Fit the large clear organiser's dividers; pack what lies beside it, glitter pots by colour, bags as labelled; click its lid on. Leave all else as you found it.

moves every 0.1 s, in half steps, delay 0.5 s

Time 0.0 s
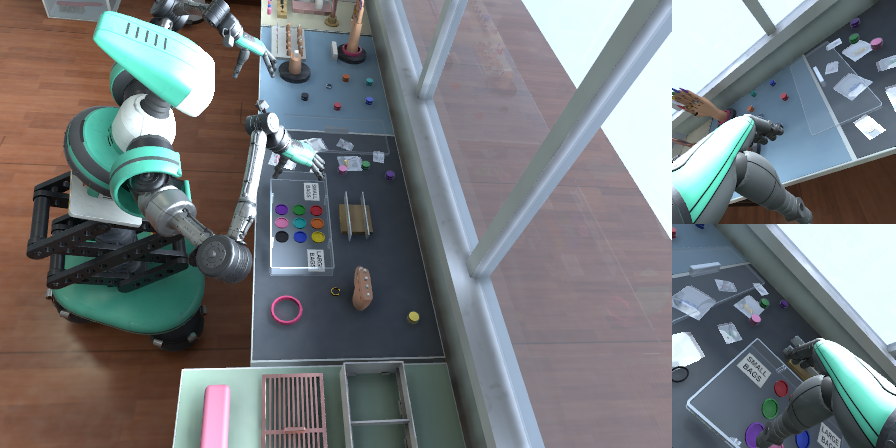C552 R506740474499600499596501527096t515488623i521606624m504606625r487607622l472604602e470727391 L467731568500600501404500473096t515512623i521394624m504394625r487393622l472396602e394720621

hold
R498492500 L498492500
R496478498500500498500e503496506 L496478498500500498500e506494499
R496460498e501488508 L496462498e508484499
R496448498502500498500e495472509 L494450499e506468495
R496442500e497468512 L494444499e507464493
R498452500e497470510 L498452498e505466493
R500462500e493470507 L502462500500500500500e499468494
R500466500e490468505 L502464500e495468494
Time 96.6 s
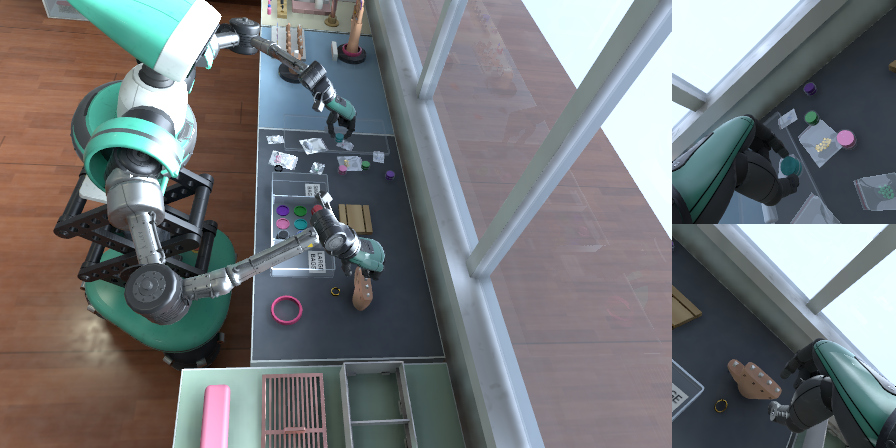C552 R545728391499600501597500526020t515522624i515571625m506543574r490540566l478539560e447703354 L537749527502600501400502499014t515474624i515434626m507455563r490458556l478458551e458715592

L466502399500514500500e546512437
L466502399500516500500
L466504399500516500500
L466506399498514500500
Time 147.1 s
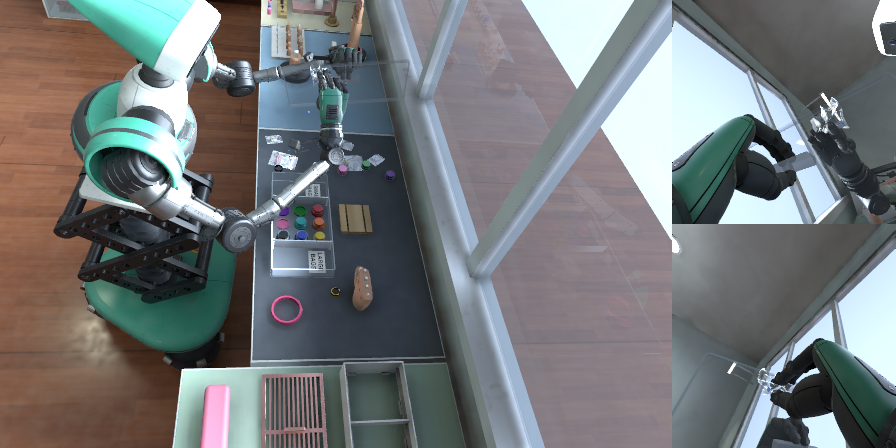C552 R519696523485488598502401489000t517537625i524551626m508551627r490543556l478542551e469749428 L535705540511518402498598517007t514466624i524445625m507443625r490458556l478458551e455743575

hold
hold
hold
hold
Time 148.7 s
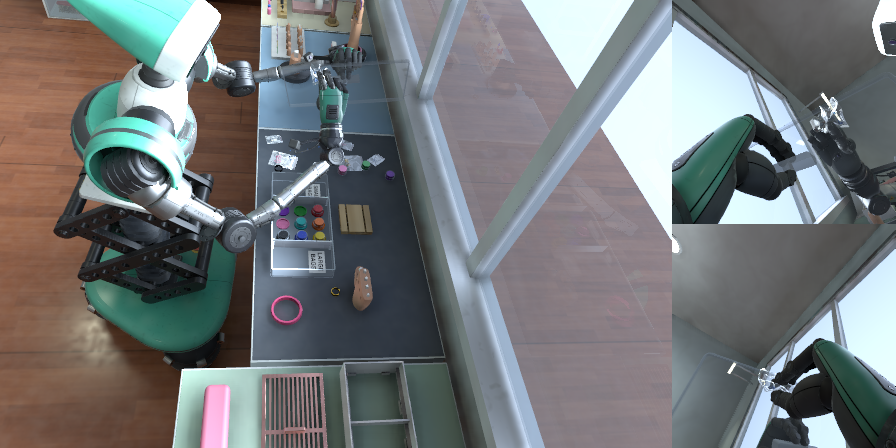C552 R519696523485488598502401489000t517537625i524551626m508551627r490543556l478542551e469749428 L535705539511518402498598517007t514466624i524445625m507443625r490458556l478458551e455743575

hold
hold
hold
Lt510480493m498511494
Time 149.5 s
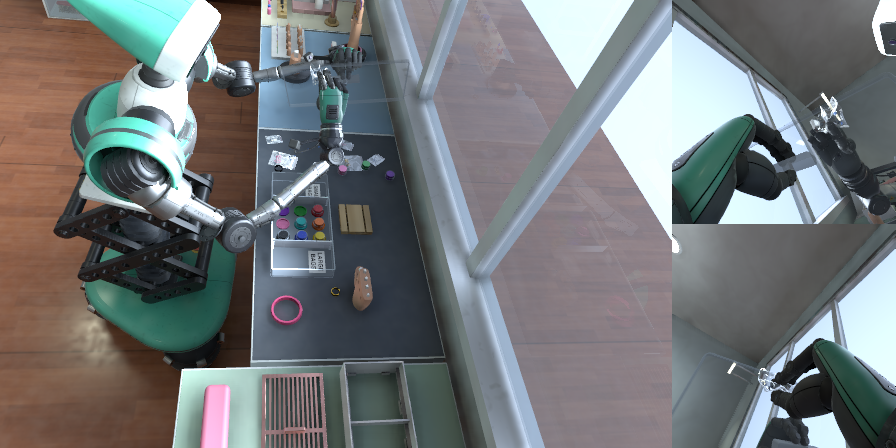C552 R519696523485488598502401489000t517537625i524550626m508551627r490543556l478542551e469749428 L535705539511518402498598517007t514466624i524445625m507443625r490458556l478458551e455743575

hold
hold
hold
hold
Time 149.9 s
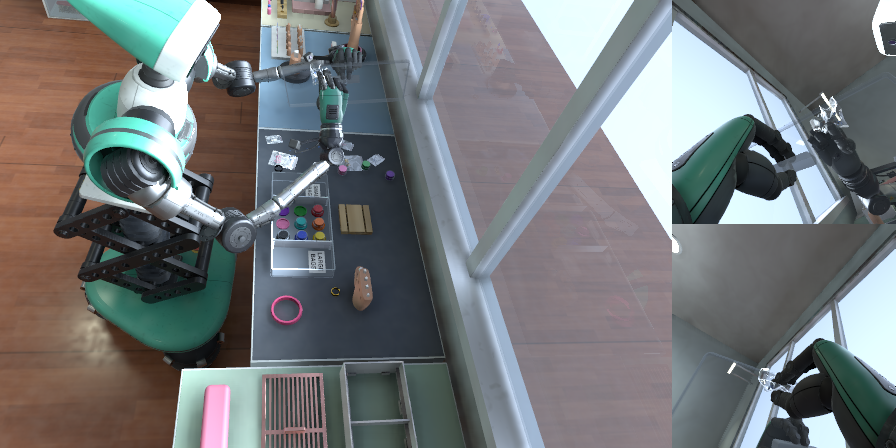C552 R519696523485488598502401489000t516537625i524550626m508551627r490543556l478542551e469749428 L535705539511518402498598517007t514467624i524445625m506443625r490458556l478458551e455743575

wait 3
R502502502
R504504502
R504506502
R506506501
R506506503
R504506504
R504506502
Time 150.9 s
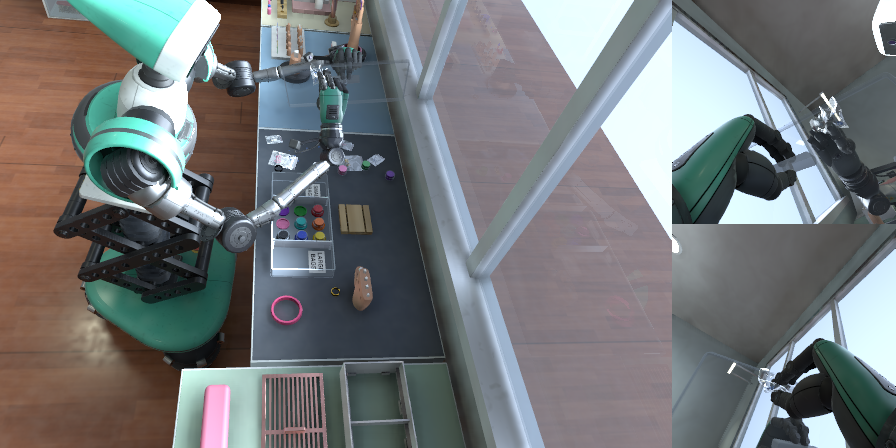C552 R519696523485488598502401489000t516537625i524550626m508551627r490543556l478542551e469749428 L535705539511518402498598517007t514467624i524445625m506443625r490458556l478458551e455743575

R504506502
hold
hold
hold
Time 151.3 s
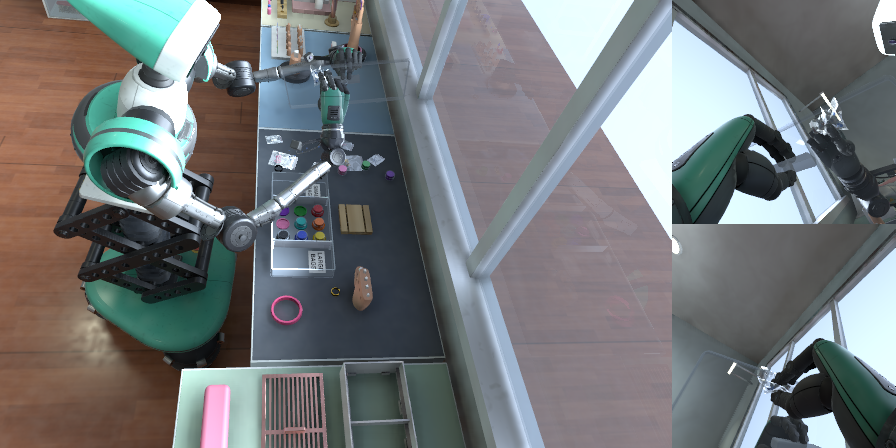C552 R520696524485488598502401488000t516537625i524550626m508551627r490543556l478542551e469749428 L535705540511518402498598518007t514467624i524446625m506443625r490458556l478458551e455743575

hold
hold
hold
hold
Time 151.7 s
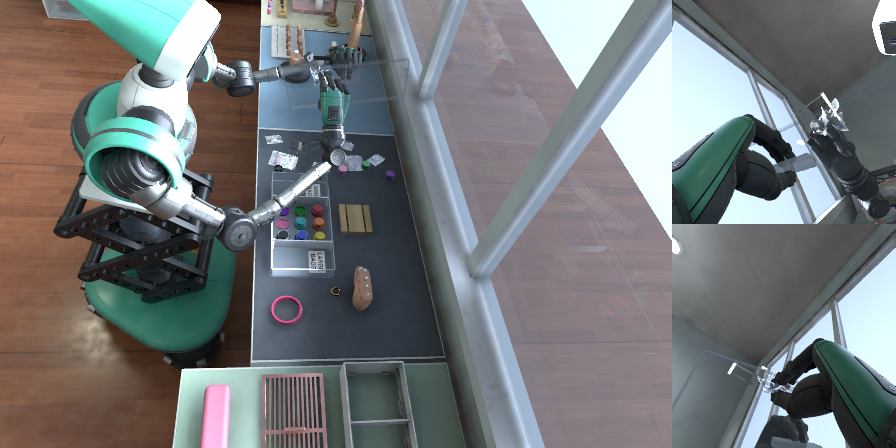C552 R520697524485488598502401488000t517537625i524551626m508551627r490543556l478542551e469749429 L535705540511518402498598518007t514467624i524446625m506443625r490458556l478458551e455743575

hold
hold
Lt510480493i499502499m499509495
hold
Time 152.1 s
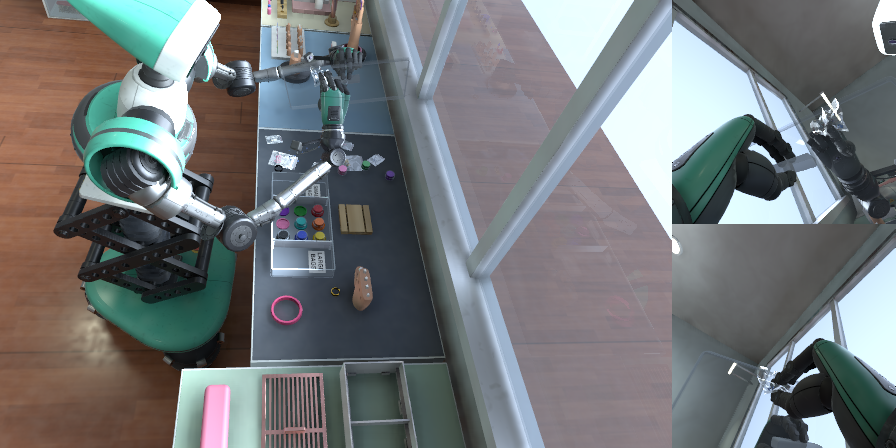C552 R520697524485488598502401488000t517537625i524550626m508551627r490543556l478542551e469749429 L535705540511518402498598518007t513467624i524446625m506443625r490458556l478458551e455743575

hold
hold
hold
hold
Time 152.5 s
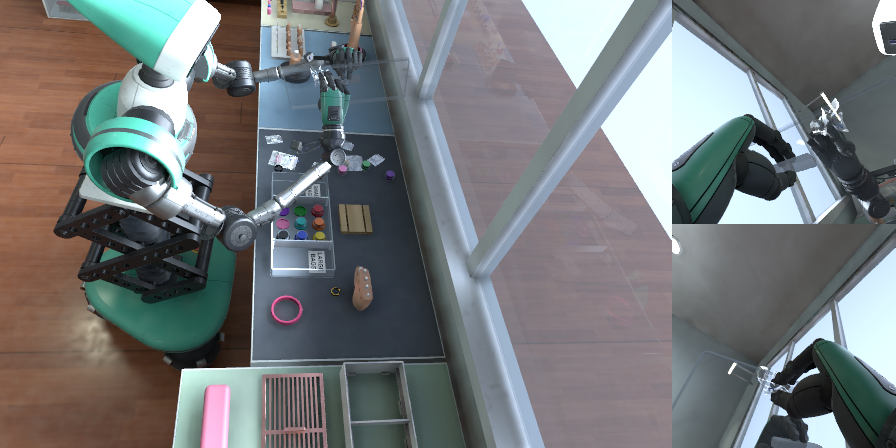C552 R520697524485488598502401488000t517537625i524551626m508551627r490543556l478542551e469749429 L535705540511518402498598518007t513467624i524446625m506443625r490458556l478458551e455743575

hold
R502492498
R500482496
R493476493500502500500
R487476491500502500500
R487476487
R487476487e493506495
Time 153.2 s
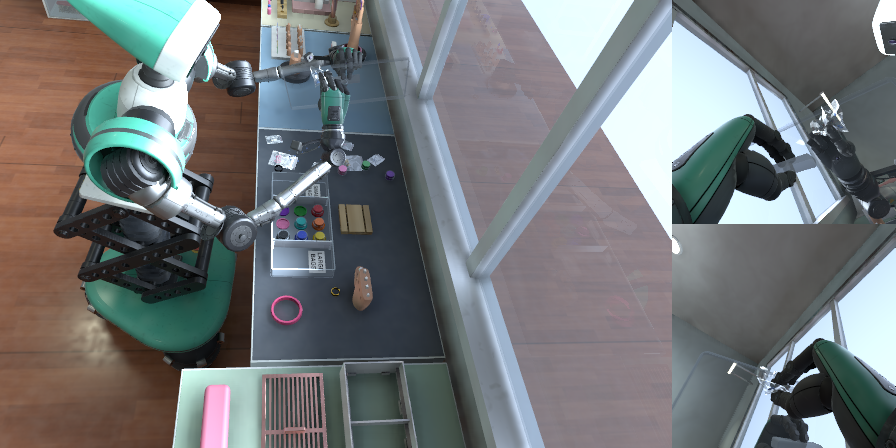C552 R520697524485488598502401488000t517537625i524551626m508551627r490543556l478542551e469749429 L535705540511518402498598518007t513467624i523446625m506443625r490458556l478458551e455743575

R491474487e496504498
R491470491
R491470495
R490472501 Lt505481493i499506498
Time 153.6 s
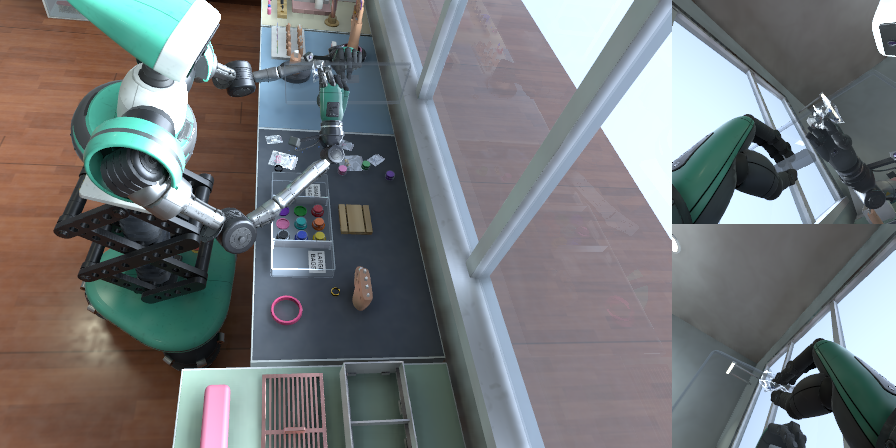C552 R519692522486489598502401489000t517537625i524550626m508551627r490543556l478542551e469749427 L535705539511517402498598517007t516466624i523444625m506443625r490458556l478458551e455743575

R488474505
R489474511
R489476513 Lt503482494
R489480513
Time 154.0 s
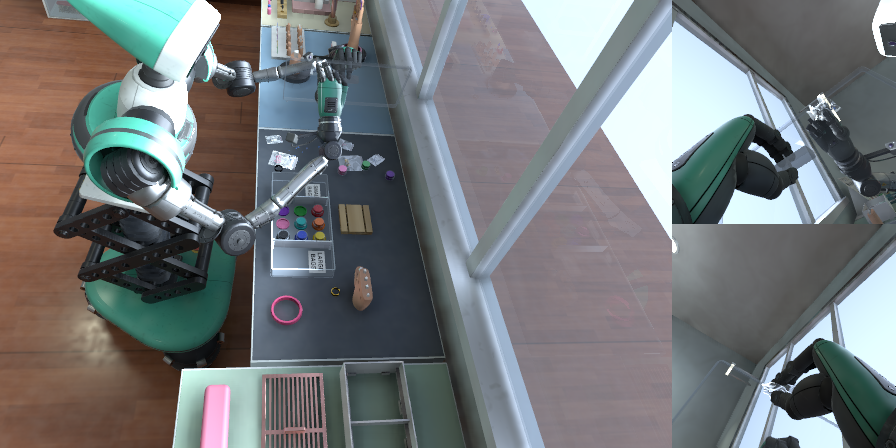C552 R517686520486489598502401489000t516536625i524550625m508550627r490543556l478542551e469749426 L535704539511517402498599517007t518465624i523443625m506443625r490458556l478458551e454743575

R491486509
hold
Lt501483493
hold
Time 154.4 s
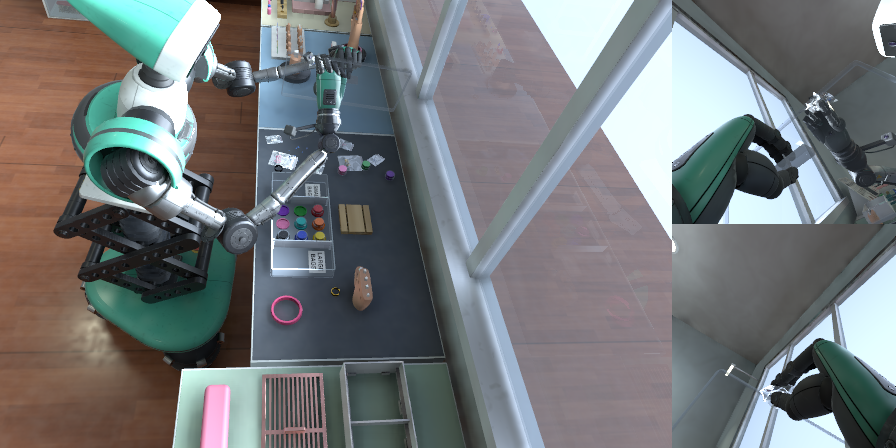C552 R516681522486489598502401489000t516535625i523548625m508549626r490543556l478542551e470748427 L535704539511517402498599517007t518465624i524443625m506443625r490458556l478458551e454743575

hold
hold
hold
Lt500483494
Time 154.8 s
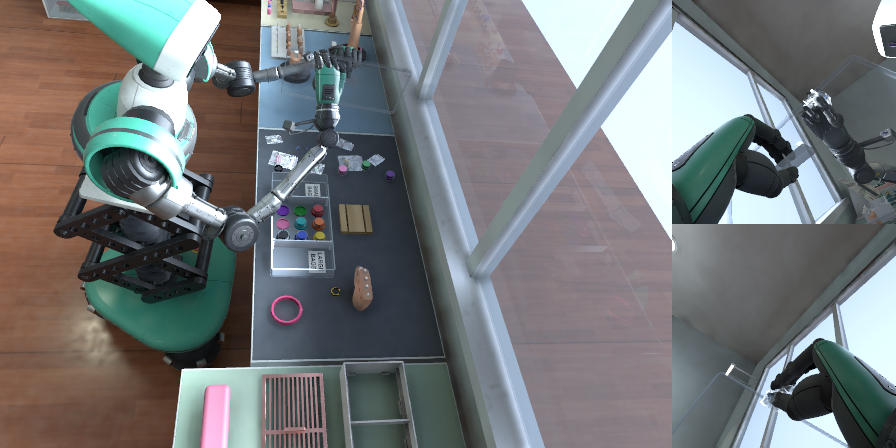C552 R515680523487489599502401489000t516535625i523548625m508549626r490543556l478542551e470747428 L535704539510517402498599517007t518464624i524442626m506443625r490458556l478458551e454743575

hold
hold
hold
hold
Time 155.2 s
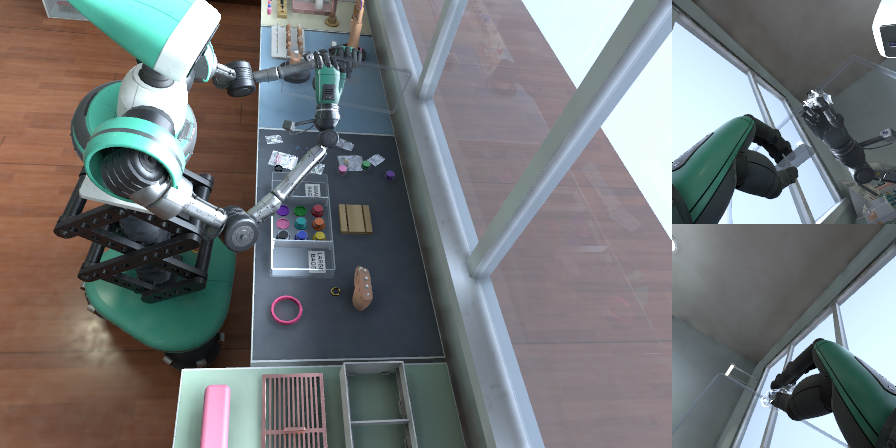C552 R515680523486489599502401489000t515534625i523548625m508549626r490543556l478542551e470747428 L535704539510517402498599517007t518464624i524442626m506443625r490458556l478458551e454743575

hold
Lt499483494m500509496
Rt502523492
hold
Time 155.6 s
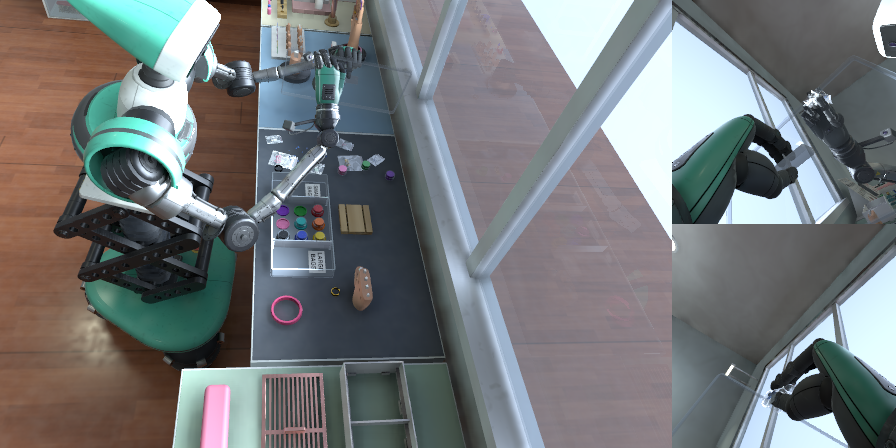C552 R515680523486489598502401489000t515534625i523548625m508549626r490543556l478542551e470747428 L535704539510517402498599517007t517465624i524442626m506443625r490458556l478458551e454743575

hold
hold
hold
hold
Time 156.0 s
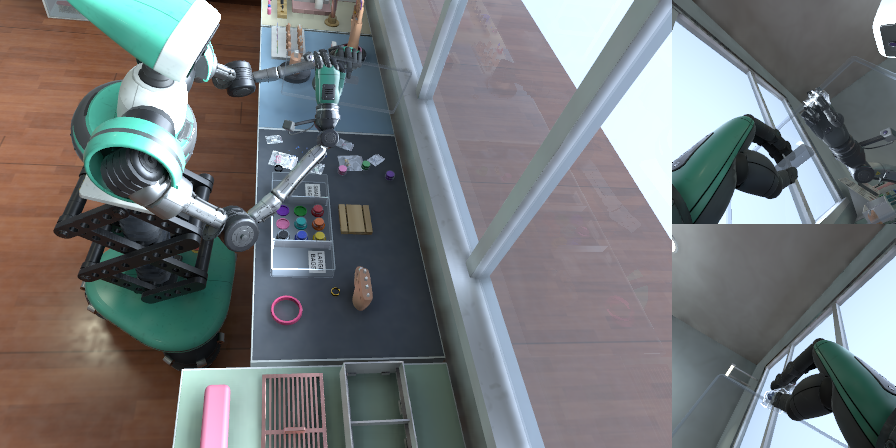C552 R515680523486489598502401489000t515534625i523548625m508548626r490543556l478542551e470747428 L535704539511517402498599517007t517465624i524442626m506443625r490458556l478458551e454743575

hold
hold
Lt498483494
hold
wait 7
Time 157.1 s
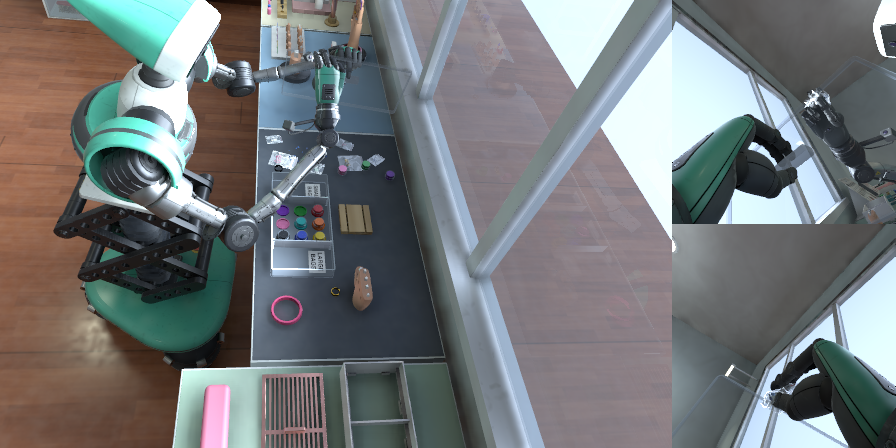C552 R515680523486489598502401489000t515534625i523547625m508549626r490543556l478542551e470747428 L535704539511517402498599517007t516465624i524442626m507443625r490458556l478458551e454743575

hold
Lt497483493
hold
hold
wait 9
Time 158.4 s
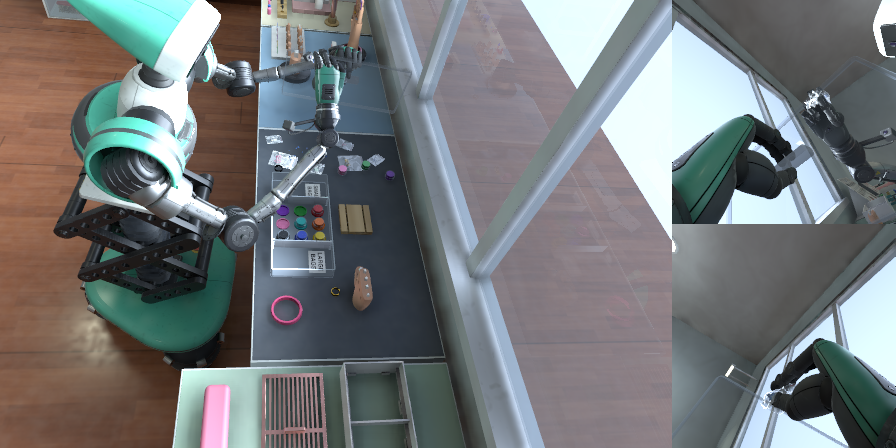C552 R515680523486489598502401489000t515534625i523547625m508549626r490543556l478542551e470747428 L535704539511517402498599517007t516464624i524442626m507443625r490458556l478458551e454743575

hold
hold
hold
hold
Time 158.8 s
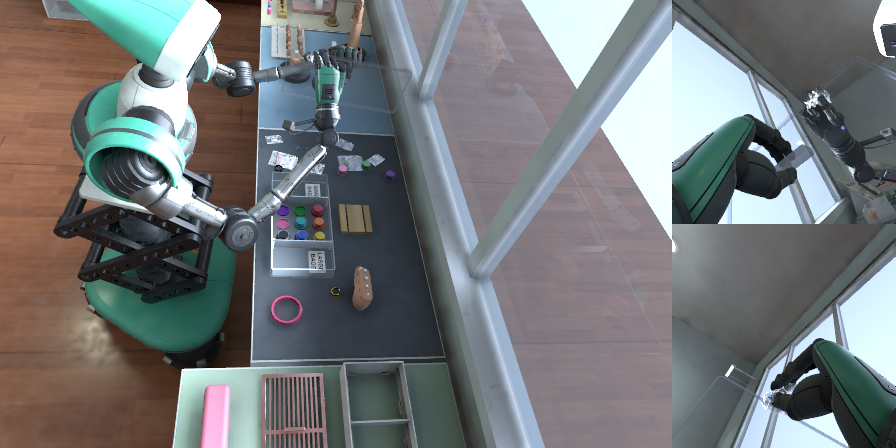C552 R515680523486489598502401489000t515534625i523547625m508548626r490543556l478542551e470747428 L535704539511517402498599517007t516464624i524442626m507443625r490458556l478458551e454743575

hold
hold
Lt496484494
hold
hold
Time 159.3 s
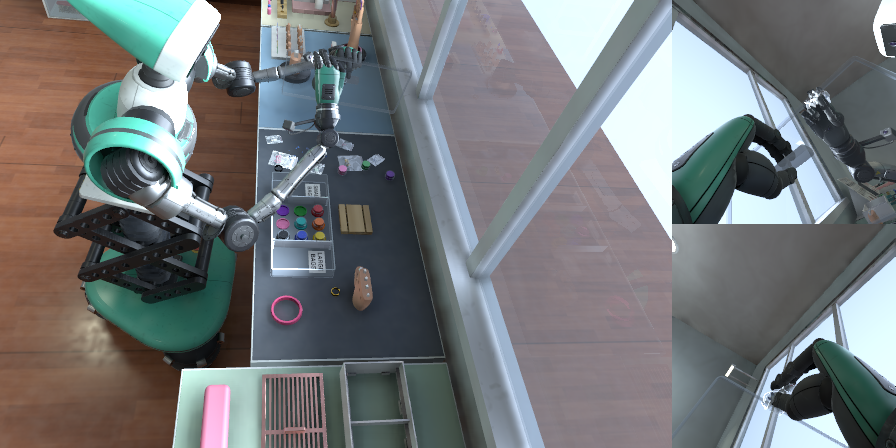C552 R515680523486489598502401489000t516534625i523547625m508548626r490543556l478542551e470747428 L535704539511517402498599517007t516464624i524442626m507443625r490458556l478458551e454743575

hold
hold
hold
hold
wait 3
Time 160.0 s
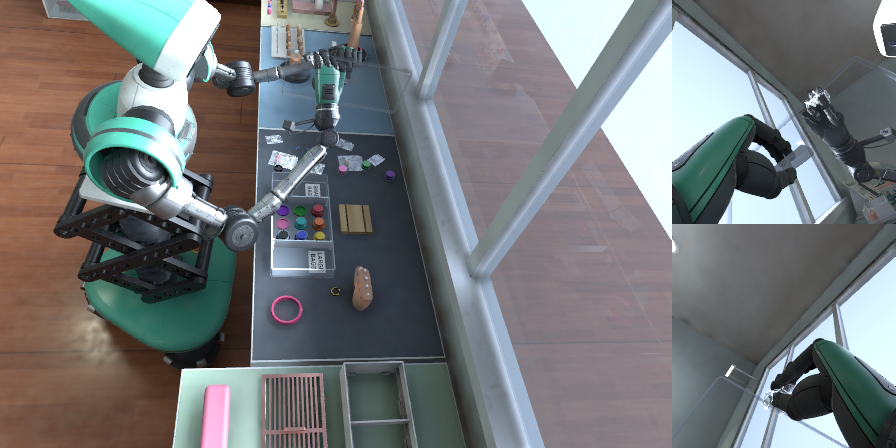C552 R515680523486489598502401489000t516534625i523547625m508548626r490543556l478542551e470747428 L535704539511517402498599517007t516465624i524442625m507443625r490458556l478458551e454743575

hold
hold
hold
hold
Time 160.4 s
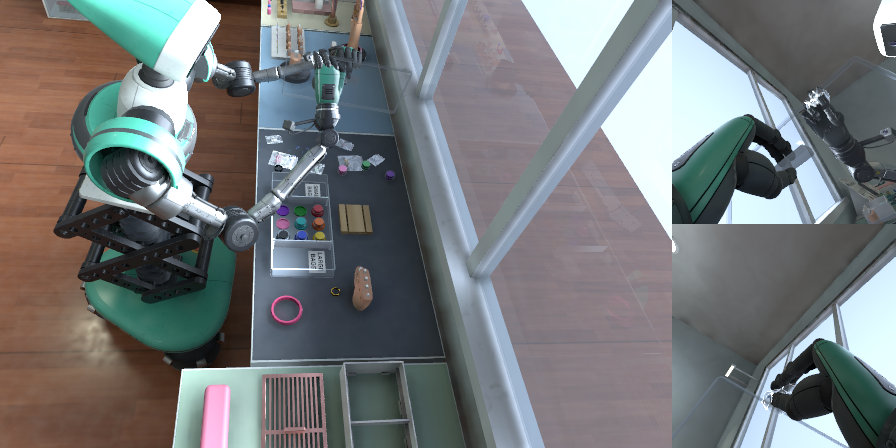C552 R515680523486489598502401489000t516534625i523547625m508548626r490543556l478542551e470747428 L535704539511517402498599517007t516465624i524442625m507443625r490458556l478458551e454743575

hold
hold
hold
hold
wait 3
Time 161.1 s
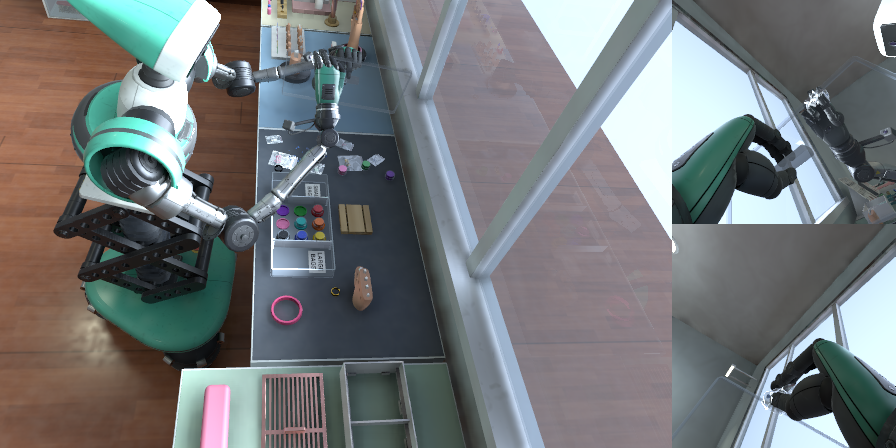C552 R515680523486489598502401489000t516534626i523547625m508548626r490543556l478542551e470747428 L535704539511517402498599517007t516465624i524442625m507443625r490458556l478458551e454743575

hold
hold
hold
hold
hold
hold
hold
hold
hold
hold
hold
hold
hold
hold
hold
hold
hold
hold
hold
hold
Lt495484493
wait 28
R498496500
R496494500t501528490i497490496m497489494
R494494501t501529489m497489493
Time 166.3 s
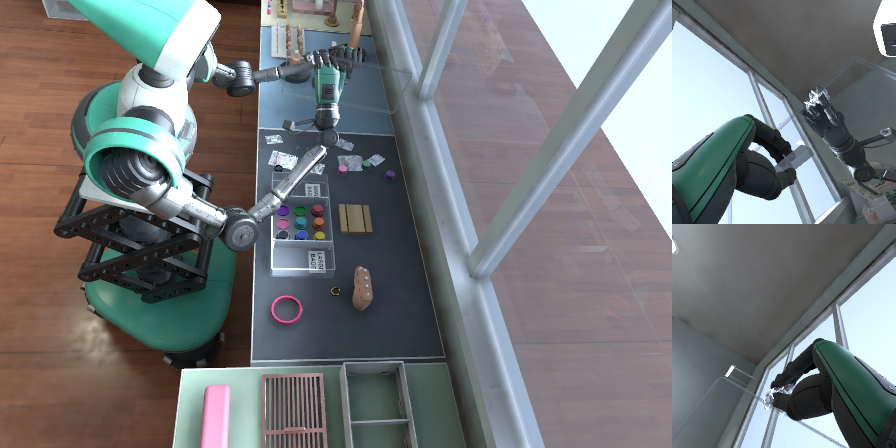C552 R515680523486489598502401489000t516534626i523548625m508548626r490543556l478542551e470747428 L535704539511517402498599517007t515465624i524443625m506443625r490458556l478458551e454743575

R494494503
R494492503
hold
R496494500
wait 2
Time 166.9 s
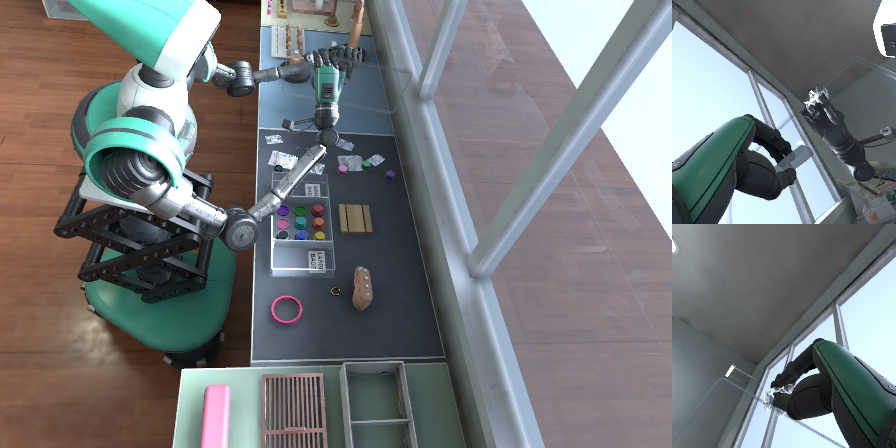C552 R514679523486489598502401489000t517534626i523548625m508548626r490543556l478542551e471747428 L535704539511517402498599517007t515465624i524443625m506443625r490458556l478458551e454743575

hold
hold
hold
hold
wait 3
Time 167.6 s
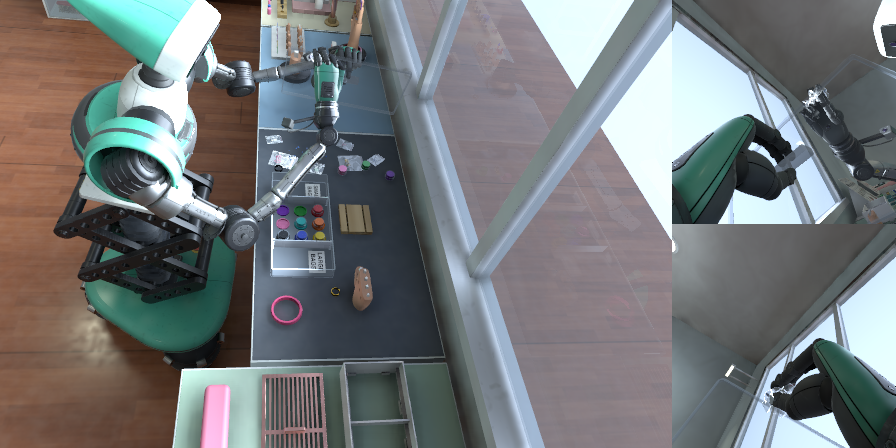C552 R514679524486489598502401489000t516534626i523547625m508548626r490543556l478542551e471747428 L535704539510517402498599517007t515465624i524443625m506443625r490458556l478458551e454743575

hold
hold
hold
hold
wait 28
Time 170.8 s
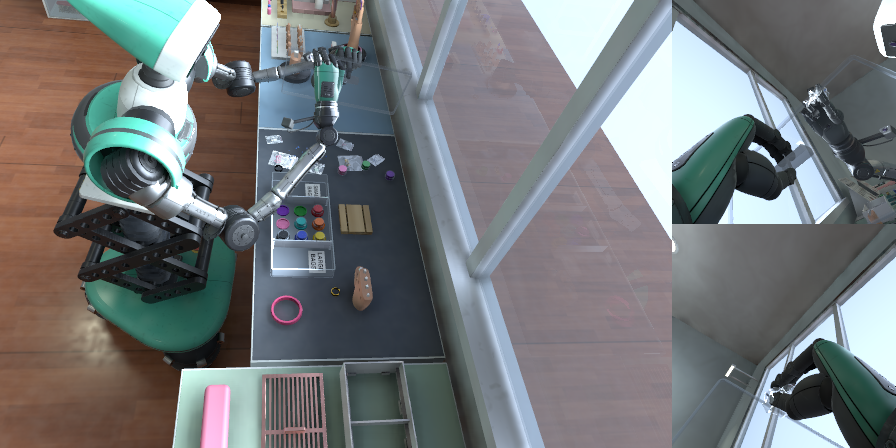C552 R514679524486489598502401489000t517533626i523547625m508547625r490543556l478542551e471747428 L535704539511517402498599517007t515465624i524443625m506443625r490458556l478458551e454743575

hold
hold
hold
hold
hold
hold
hold
hold
hold
hold
hold
Lt496484494
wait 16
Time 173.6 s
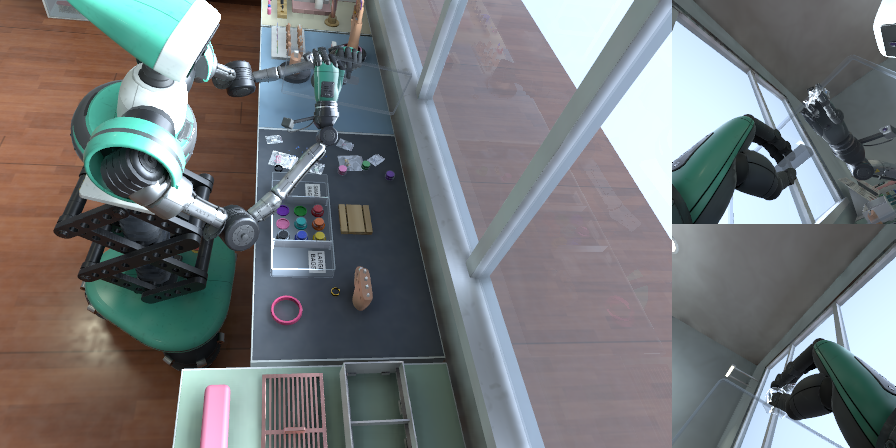C552 R514679524486489598502401489000t517533626i523547625m507547625r490543556l478542551e471747428 L535704539511517402498599517007t515465624i524443625m506443625r490458556l478458551e454743575

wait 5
R496504498496500500500 L498506504506500501500
R496510500490502499500 L499510510510500501500e502496502
R498516500488502499500 L499514512514500501500e506496499
R498518500486502501500 L499514512516500500500e506494501
R496520500486504501500 L499516514518500500500
R496522502484504500500e511490463 L499516514518500500500
R496526502482504500500 L498518516520500502500
R498528502482504500500 L498520516522500502500
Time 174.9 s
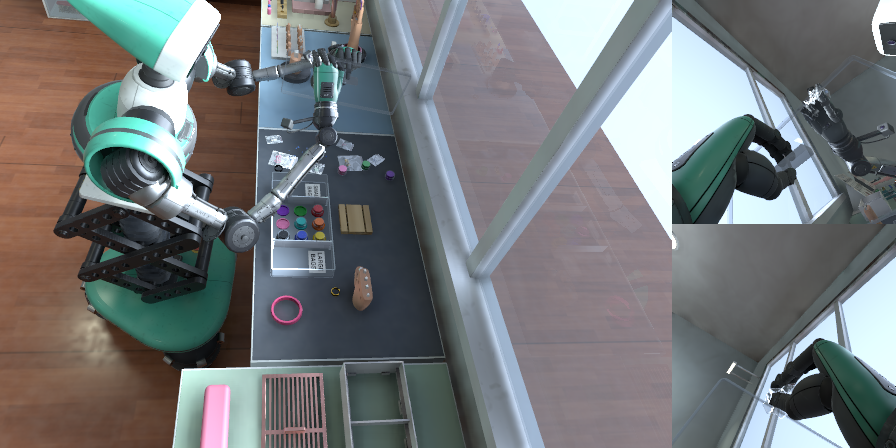C552 R514680524487493599502400493000t517533626i523547625m507546625r490543556l478542551e471747426 L535705540510520403497598520007t515465624i524443625m506443625r490458556l478458551e454743576

R498530502480504500500 L498520518522500502500
R496532502478504500500 L498520518522500502500
R498536502478506500500 L498522518524500502500
R498536504478506500500e508486473 L498522518524500500500
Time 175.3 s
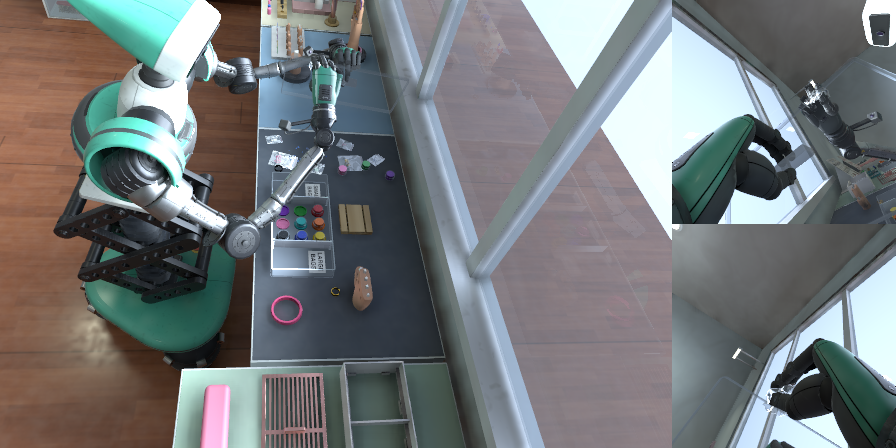C552 R514685525489503599502400503000t517533626i523547625m507546625r490543556l478542551e473746420 L535709543510532406497595531007t515465624i524443625m506443625r490458556l478458551e455741577

R497538506478504500500e510482475 L498522520526502500500
R497540508476504500500 L498522520526502502500
R499542508476506500500 L498524520526500502500e496470522
R499542508476506500500 L496524520526500502500e494472523
